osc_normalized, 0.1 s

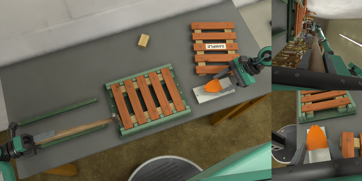R 386 -349 83, 11 70 -70, 99 -14 2, 55. L 476 313 145, -13 -99 8, 3 8 100, 32. Base. Camera 198 132 1060, 30 -16 -94, -45 -89 0

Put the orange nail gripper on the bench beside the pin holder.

[-0.010, -0.026, -0.070, 0.006, -0.005, 0.000, 0.19, 0.000, 0.000, 0.000, 0.000, 0.000, 0.000, 0.60, 0.000, 0.000, 0.000]
